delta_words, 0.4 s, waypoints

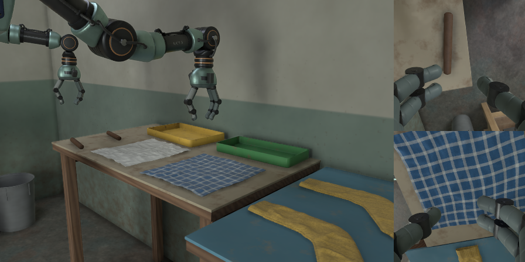R 16 188 1076, -3 100 -3, 84 4 55, 40, tips 0 -29 145, 12 28 146, -12 28 146. L -533 188 1436, -7 100 -5, -83 -9 -55, 39, tips 0 29 145, 12 -27 146, -12 -27 146. Base. Camera 382, 0 22 98, 100 0 0

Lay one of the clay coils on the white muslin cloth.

R down 106 open 1t500500500i500500500m500500500 L right 1 down 106 open 1t500500500i500500500m500500500 B500500500
